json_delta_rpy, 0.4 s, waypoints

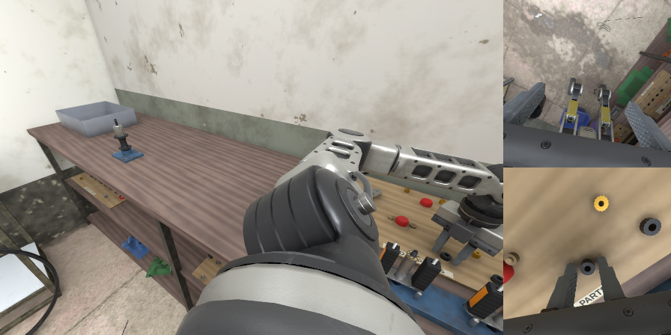R -309 -510 25, 0 -1 -100, -67 74 0, 29. L 452 109 357, 0 0 -100, 0 -100 0, 110. Base. Head -74 32. Camera 64 -87 457, 23 -82 -52, -96 -27 0

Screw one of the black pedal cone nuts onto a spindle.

{"right": {"position": {"x": -0.2, "y": 0.8, "z": -2.2}, "rotation": {"roll": 0.0, "pitch": 0.0, "yaw": 0.5}, "grip": 0.10}, "left": {"position": {"x": 0.2, "y": 0.4, "z": -0.1}}, "head": {"pan": 0.1, "tilt": 0.0}}
